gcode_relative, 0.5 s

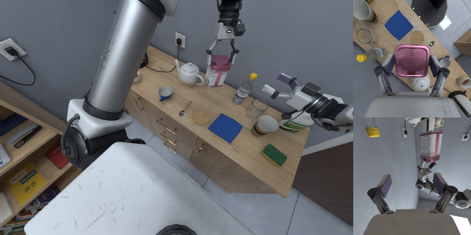R 619 -8 312, 24 97 -9, -97 25 6, 96. L 580 192 322, -27 -23 -94, -68 73 1, 81. Camera 110 43 673, 39 31 -87, 63 -78 0

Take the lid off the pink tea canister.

T1 G91 G1 X-2.9 Y13.1 Z-3.8 A2.9 B-3.8 C2.2 S96.0
T2 G91 G1 X36.2 Y-91.3 Z27.6 A-0.2 B-0.2 C27.4 S60.0
